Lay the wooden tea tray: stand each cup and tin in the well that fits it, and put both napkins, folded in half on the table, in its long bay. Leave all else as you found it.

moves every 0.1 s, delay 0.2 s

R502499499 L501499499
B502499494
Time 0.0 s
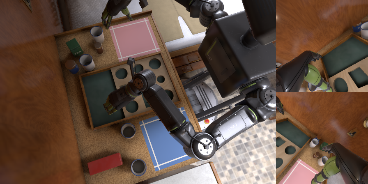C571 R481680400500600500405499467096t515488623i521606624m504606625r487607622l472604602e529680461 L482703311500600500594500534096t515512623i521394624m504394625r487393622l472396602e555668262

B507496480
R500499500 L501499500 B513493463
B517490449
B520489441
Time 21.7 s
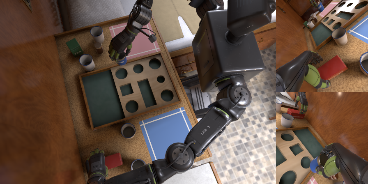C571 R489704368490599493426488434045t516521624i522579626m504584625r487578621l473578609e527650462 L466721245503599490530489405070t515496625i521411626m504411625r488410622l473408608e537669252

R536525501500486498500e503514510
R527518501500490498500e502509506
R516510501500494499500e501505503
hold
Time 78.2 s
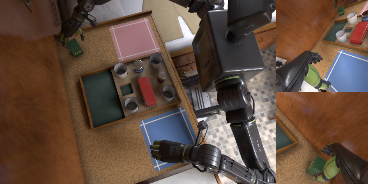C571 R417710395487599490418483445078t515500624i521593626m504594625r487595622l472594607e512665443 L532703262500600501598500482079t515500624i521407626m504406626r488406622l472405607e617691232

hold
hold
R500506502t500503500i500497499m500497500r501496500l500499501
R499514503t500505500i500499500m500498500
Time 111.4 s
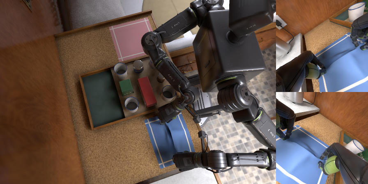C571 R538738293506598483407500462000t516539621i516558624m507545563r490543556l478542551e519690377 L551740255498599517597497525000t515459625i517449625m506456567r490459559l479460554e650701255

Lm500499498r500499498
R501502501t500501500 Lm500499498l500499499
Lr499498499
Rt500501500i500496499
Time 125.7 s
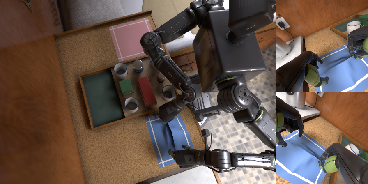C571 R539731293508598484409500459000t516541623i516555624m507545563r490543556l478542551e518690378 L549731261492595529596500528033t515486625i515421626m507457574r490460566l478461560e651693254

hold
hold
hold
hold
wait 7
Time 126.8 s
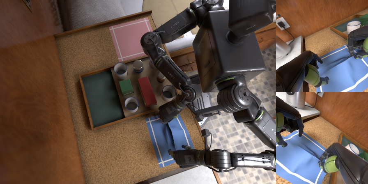C571 R539731293508598484409500459000t516541623i516555624m507545563r490543556l478542551e518690378 L549731261492595529596500528033t515486625i515421626m507457574r490460566l478461560e651693254

hold
R499498501
R499493501
R499488501
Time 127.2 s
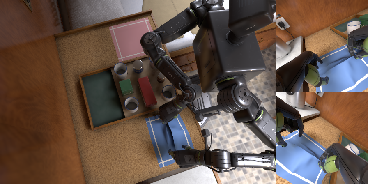C571 R539731293508598484409500459000t516541623i516555624m507545563r490543556l478542551e518690378 L549731261492595529596500528033t515486625i515421626m507457574r490460566l478461560e651693254

R500485501e498486498
R499485501e497478498
R499490501e498484499
hold
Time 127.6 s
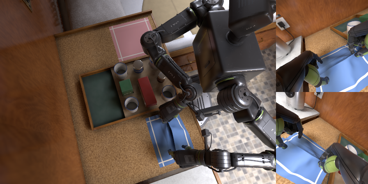C571 R539726293508598484409500459000t516541623i516555624m507545563r490543556l478542551e517685377 L549731261492595529596500528033t515486625i515421626m507457574r490460566l478461560e651693254

hold
hold
hold
hold
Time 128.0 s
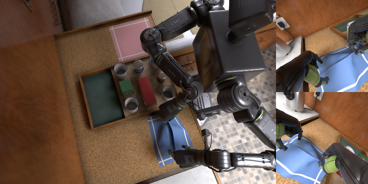C571 R539724293508598484409500459000t516541623i516555624m507545563r490543556l478542551e517683377 L549731261492595529596500528033t515486625i515421626m507457574r490460566l478461560e651693254

hold
R500500500
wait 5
R499499501
hold
hold
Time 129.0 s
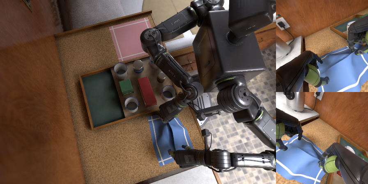C571 R539725293508598484409500459000t516541623i516555624m507545563r490543556l478542551e517683377 L549731261492595529596500528033t515486625i515421626m507457574r490460566l478461560e651693254

hold
hold
hold
hold
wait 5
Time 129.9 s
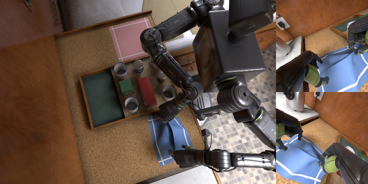C571 R539725293508598484409500459000t516541623i516555624m507545563r490543556l478542551e517683377 L549731261492595529596500528033t515486625i515421626m507457574r490460566l478461560e651693254

hold
hold
hold
hold
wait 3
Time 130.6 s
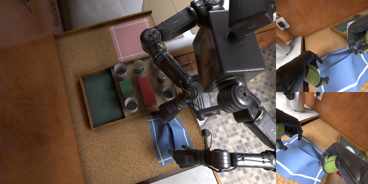C571 R539725293508598484409500459000t516541623i516555624m507545563r490543556l478542551e517683377 L549731261492595529596500528033t515486625i515421626m507457574r490460566l478461560e651693254

hold
hold
hold
hold
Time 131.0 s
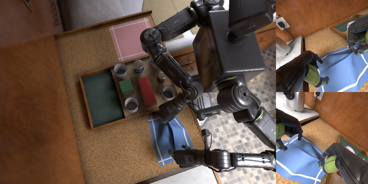C571 R539725293508598484409500459000t516541623i516555624m507545563r490543556l478542551e517683377 L549731261492595529596500528033t515486625i515421626m507457574r490460566l478461560e651693254

hold
hold
hold
hold
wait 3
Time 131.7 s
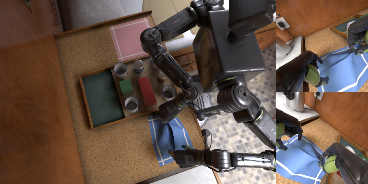C571 R539725293508598484409500459000t516541623i516555624m507545563r490543556l478542551e517683377 L549731261492595529596500528033t515486625i515421626m507457574r490460566l478461560e651693254

hold
hold
hold
hold
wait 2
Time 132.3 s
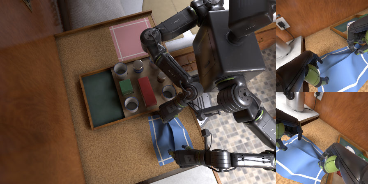C571 R539725293508598484409500459000t516541623i516555624m507545563r490543556l478542551e517683377 L549731261492595529596500528033t515486625i515421626m507457574r490460566l478461560e651693254

hold
hold
hold
hold
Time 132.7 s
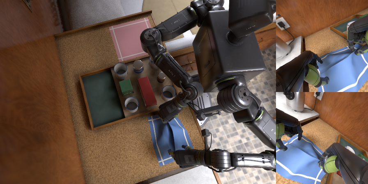C571 R539725293508598484409500459000t516541623i516555624m507545563r490543556l478542551e517683377 L549731261492595529596500528033t515486625i515421626m507457574r490460566l478461560e651693254

hold
hold
hold
hold
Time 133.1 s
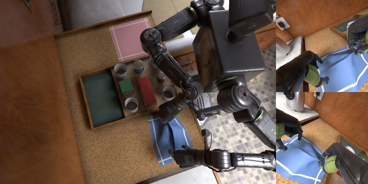C571 R539725293508598484409500459000t516541623i516555624m507545563r490543556l478542551e517683377 L549731261492595529596500528033t515486625i515421626m507457574r490460566l478461560e651693254

hold
hold
hold
hold
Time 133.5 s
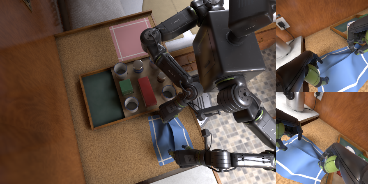C571 R539725293508598484409500459000t516541623i516555624m507545563r490543556l478542551e517683377 L549731261492595529596500528033t515486625i515421626m507457574r490460566l478461560e651693254

hold
hold
hold
hold
hold
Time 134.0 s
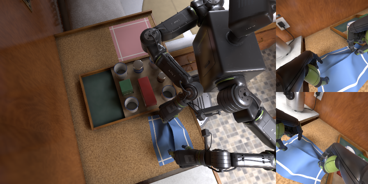C571 R539725293508598484409500459000t516541623i516555624m507545563r490543556l478542551e517683377 L549731261492595529596500528033t515486625i515421626m507457574r490460566l478461560e651693254

hold
hold
hold
hold
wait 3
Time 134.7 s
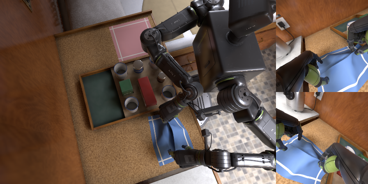C571 R539725293508598484409500459000t516541623i516555624m507545563r490543556l478542551e517683377 L549731261492595529596500528033t515486625i515421626m507457574r490460566l478461560e651693254

hold
hold
hold
hold
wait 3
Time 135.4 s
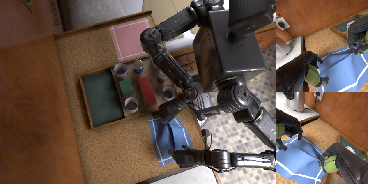C571 R539725293508598484409500459000t516541623i516555624m507545563r490543556l478542551e517683377 L549731261492595529596500528033t515486625i515421626m507457574r490460566l478461560e651693254

hold
hold
hold
hold
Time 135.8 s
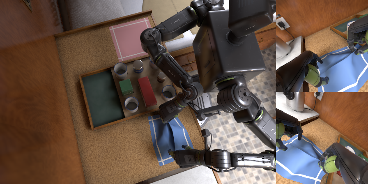C571 R539725293508598484409500459000t516541623i516555624m507545563r490543556l478542551e517683377 L549731261492595529596500528033t515486625i515421626m507457574r490460566l478461560e651693254

hold
hold
hold
hold
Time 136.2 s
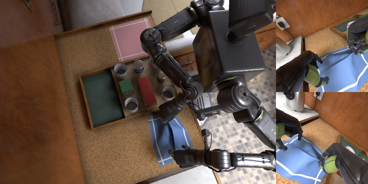C571 R539725293508598484409500459000t516541623i516555624m507545563r490543556l478542551e517683377 L549731261492595529596500528033t515486625i515421626m507457574r490460566l478461560e651693254

hold
hold
hold
hold
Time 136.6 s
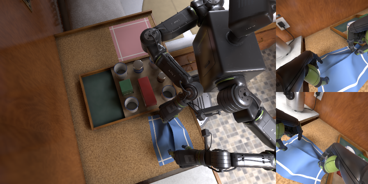C571 R539725293508598484409500459000t515541623i516555624m507545563r490543556l478542551e517683377 L549731261492595529596500528033t515486625i515421626m507457574r490460566l478461560e651693254

hold
hold
hold
hold
hold
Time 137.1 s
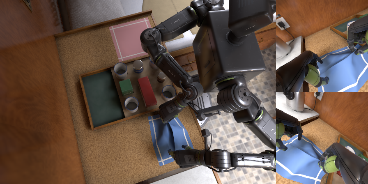C571 R539725293508598484409500459000t515541623i516555624m507545563r490543556l478542551e517683377 L549731261492595529596500528033t515486625i515421626m507457574r490460566l478461560e651693254

hold
hold
hold
hold
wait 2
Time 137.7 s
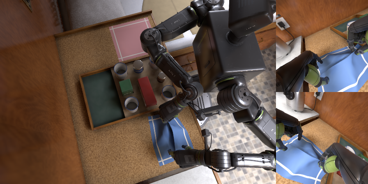C571 R539725293508598484409500459000t515541623i516555624m507545563r490543556l478542551e517683377 L549731261492595529596500528033t515486625i515421626m507457574r490460566l478461560e651693254

hold
hold
hold
hold
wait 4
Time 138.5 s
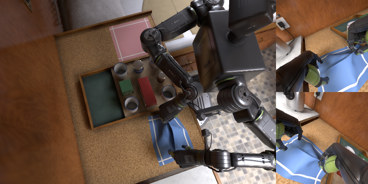C571 R539725293508598484409500459000t515541623i516555624m507545563r490543556l478542551e517683377 L549731261492595529596500528033t515486625i515421626m507457574r490460566l478461560e651693254

hold
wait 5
L497503502t500497500i500502500
L495508502i500503500
L496509502t500491499i500509499m500500498r500500498l501499499
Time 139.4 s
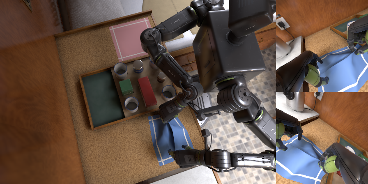C571 R539725293508598484409500459000t515541623i516555624m507545563r490543556l478542551e517683377 L548731261492595529596500528032t515486625i515421626m507457574r490460566l478461560e651693253

L498508501t500497500i500503500m499500500r501500500l501500500
L500506501t500490499i501509499m500500498r500500499l501500499
L500504501t500501500i500499500m500500501r500500501l500500501
hold
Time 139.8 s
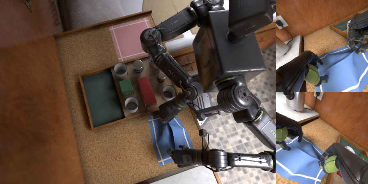C571 R538725293508598484409500459000t515540623i516555624m507545563r490543556l478542551e517683377 L547735262492595530596500528023t515480624i515427625m506457573r490460565l479461559e650693253

hold
hold
hold
hold
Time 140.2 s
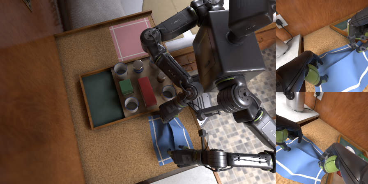C571 R539725293508598484409500459000t515540623i516555624m507545563r490543556l478542551e517683377 L547736262492595529596500528024t515480624i515426625m506457574r490460566l479461560e650693253

hold
hold
hold
L500502501
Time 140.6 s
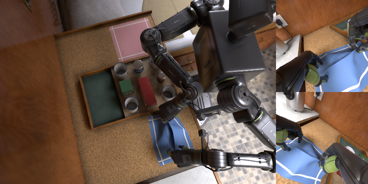C571 R539725293508598484409500459000t515540623i516555624m507545563r490543556l478542551e517683377 L547736262492595529596500528024t515480624i515426625m506457574r490460566l479461560e650693253

L500507501
L499509501
L499508501
L499505502
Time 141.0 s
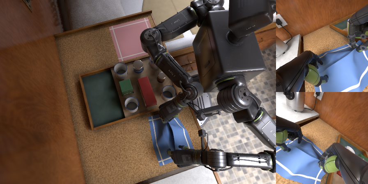C571 R539725293508598484409500459000t515540623i516555624m507545563r490543556l478542551e517683377 L547738262492595529596500528024t515481624i515426625m506457574r490460566l479461560e650693253

L499503502
L500503502
hold
L500502501
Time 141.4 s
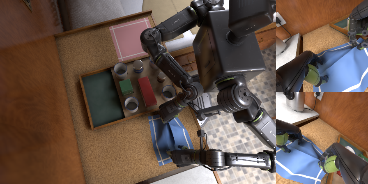C571 R539724293508598484409500459000t515540623i516555624m507545563r490543556l478542551e517683377 L547740262492595529596500528024t515481624i515426625m506457574r490460566l479461560e650693252

hold
L499501501500500500500
hold
L499501502500500500500t499501501
hold
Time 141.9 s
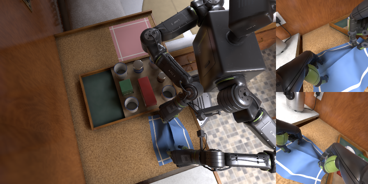C571 R539725293508598484409500459000t515540623i516555624m507545563r490543556l478542551e517683377 L547740262492595530596499528024t516481624i515426625m506457574r490460566l479461560e650693252

hold
hold
hold
hold
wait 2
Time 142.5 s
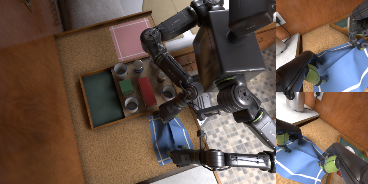C571 R539724293508598484409500459000t515540623i516555624m507545563r490543556l478542551e517683377 L547740262492595530596499528024t515481625i515426625m506457574r490460566l479461560e650693252

hold
Lt499501499
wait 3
Li500499500
Lt500496500i500504500m500500499r500500499l500500499
L500501501t500493500i500507500m500500497r500500497l501500497
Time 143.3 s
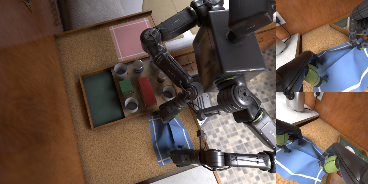C571 R539724293508598484409500459000t515540623i516555624m507545563r490543556l478542551e517683377 L547740262492595530596499528025t515481624i515426625m506457574r490460566l479461560e650693252

Li500506499
Lm500500497r500500497l501500497
Li500501500m500500497r500500497l500500498
Lt500502500i500493501m500500502r500500502l500500502
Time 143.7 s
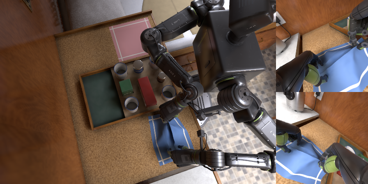C571 R539724293507598484409500459000t515540623i516555624m507545563r490543556l478542551e517683377 L548740262493595530596499528019t515479624i516433624m506457571r490460563l479461557e650693252

Lm500501503r500499503
Lt500503500
Lm500499502r500500502l500500502
Ll500500501
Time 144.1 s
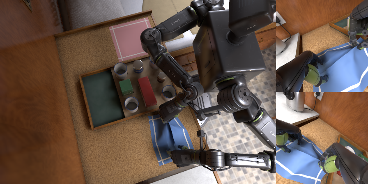C571 R539725293508598484409500459000t515540623i516555624m507545563r490543556l478542551e517683377 L547740262492595530596499528024t516480624i516426625m506457573r490459565l479461559e650693252

Lt499501501
hold
hold
hold
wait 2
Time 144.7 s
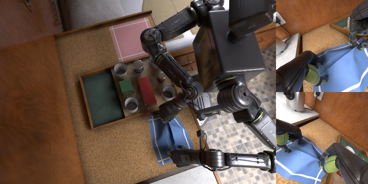C571 R539725293508598484409500459000t515540623i516555624m507545563r490543556l478542551e517683377 L547740262492595530596499528025t515481624i516426625m506456574r490460566l479461560e650693252

Lt499502500
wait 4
L500502502500501499500t498502500
L499502502501501497500
L499502501501501496500
L499503501501501496500
L499503502501501497500t501499500i499499501
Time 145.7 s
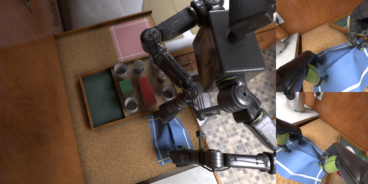C571 R539724293508598484409500459000t515540623i516555624m507545563r490543556l478542551e517683377 L547740262496595531596496527026t514482624i516426625m506456574r490460566l479461560e648692250

L500502502
hold
hold
Li499498500
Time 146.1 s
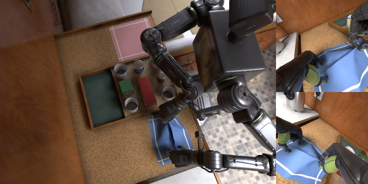C571 R539724293508598484409500459000t515540623i516555624m507545563r490543556l478542551e517683377 L547739262497595531596494526025t515481624i515427626m506456574r490460566l479461560e647691249

Li499497500
L500502501
Li500497500
L500502501500500498500
hold
Li499497501
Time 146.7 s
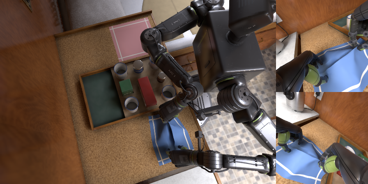C571 R539724293508598484409500459000t515540623i516555624m507545563r490543556l478542551e517683377 L547740262498595531596494526025t515481624i515427625m506456574r490460566l479461560e647691249

Li499496501
hold
hold
hold
